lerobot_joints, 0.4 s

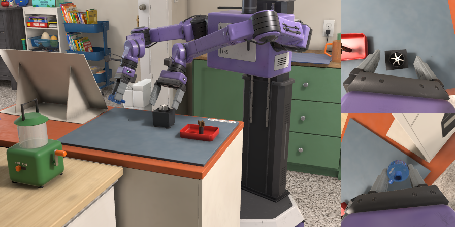R joints 73 58 103 108 -97 -86 -77, 587 -244 78, 50 -1 -87, -37 -90 -21, 54. L joints 108 13 66 99 -89 -85 -54, 556 -2 92, 58 9 -81, 15 -99 -1, 93. Torso joints 646. Base. Camera 1650 1157 568, -66 -68 -31, -71 70 -2
{"right_j1.pos": 73.4, "right_j2.pos": 57.9, "right_j3.pos": 102.5, "right_j4.pos": 108.2, "right_j5.pos": -97.4, "right_j6.pos": -86.0, "right_j7.pos": -77.0, "right_grip.pos": 58, "left_j1.pos": 107.6, "left_j2.pos": 12.5, "left_j3.pos": 65.8, "left_j4.pos": 98.6, "left_j5.pos": -88.7, "left_j6.pos": -84.8, "left_j7.pos": -54.0, "left_grip.pos": 99, "t1.pos": 646.5, "forward.pos": 0.0, "left.pos": 0.0, "turn_left.pos": 0.0}

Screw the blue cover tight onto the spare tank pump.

{"right_j1.pos": 82.1, "right_j2.pos": 40.2, "right_j3.pos": 101.5, "right_j4.pos": 98.2, "right_j5.pos": -75.6, "right_j6.pos": -105.9, "right_j7.pos": -68.8, "right_grip.pos": 47, "left_j1.pos": 107.2, "left_j2.pos": 3.5, "left_j3.pos": 59.0, "left_j4.pos": 99.4, "left_j5.pos": -95.6, "left_j6.pos": -94.2, "left_j7.pos": -31.5, "left_grip.pos": 100, "t1.pos": 647.9, "forward.pos": 0.0, "left.pos": 0.0, "turn_left.pos": 0.0}
